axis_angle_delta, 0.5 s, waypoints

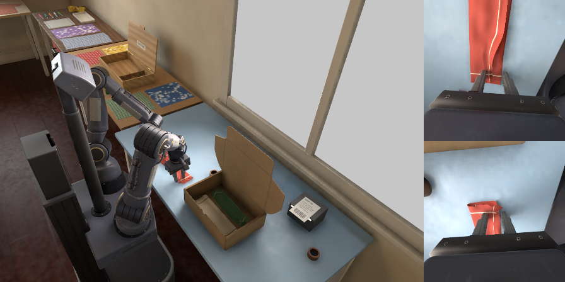R 335 -80 16, 7 0 -100, -100 -5 -7, 31. L 328 100 15, 7 0 -100, -100 -5 -7, 37. Base. Camera -150 -978 1070, 46 62 -63, 82 -57 3

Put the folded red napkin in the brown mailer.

right position: 0.0 -0.1 -0.5; rotation: 0.19 -0.98 0.03 0.2
left position: 0.0 0.0 -0.4; rotation: 0.06 1.00 0.03 0.2
base: 0.0 0.0 0.0
